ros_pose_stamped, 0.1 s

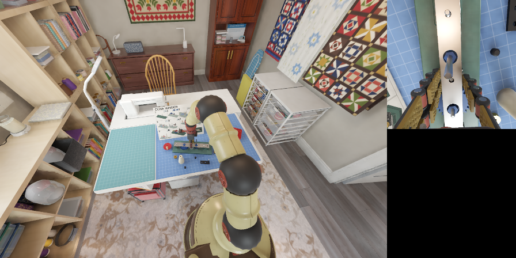R 633 21 70, 0 0 -100, -94 34 0, 37. Camera 54 171 988, 61 -18 -77, -28 -96 0
pose: {position: {x: 0.6332, y: 0.0208, z: 0.0700}, orientation: {x: 0.574, y: -0.819, z: 0.002, w: 0.000}}
gripper: {position: 0.0374}

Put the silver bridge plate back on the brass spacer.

pose: {position: {x: 0.6329, y: 0.0208, z: 0.0656}, orientation: {x: 0.573, y: -0.819, z: 0.002, w: 0.000}}
gripper: {position: 0.0274}
